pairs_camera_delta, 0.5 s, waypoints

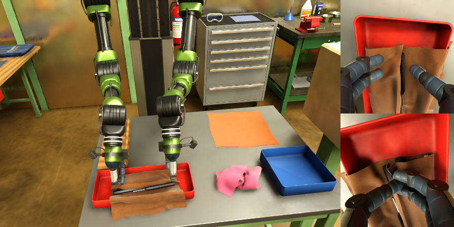R -180 238 877, 4 89 46, 1 -46 89, 0, tips 0 0 141, 12 3 144, -12 3 144. L 6 204 879, 2 84 54, 8 54 -84, 38, tips 0 27 145, 12 -28 146, -12 -28 146. Base. Camera 1560, -4 -84 -54

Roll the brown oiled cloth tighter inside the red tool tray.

R: position x=+0 y=+0 z=+0 thumb thumb_x=+0 thumb_y=+11 thumb_z=-6 index index_x=+0 index_y=-12 index_z=-6 middle middle_x=+0 middle_y=-12 middle_z=-6 | L: position x=+16 y=+2 z=-1 rotation rx=+0.2 ry=+0.7 rz=-1.2 grip=-13 thumb thumb_x=+0 thumb_y=-7 thumb_z=+0 index index_x=+0 index_y=+8 index_z=+0 middle middle_x=+0 middle_y=+7 middle_z=+0 | base forward=+0 left=+0 turn_left=+0.0
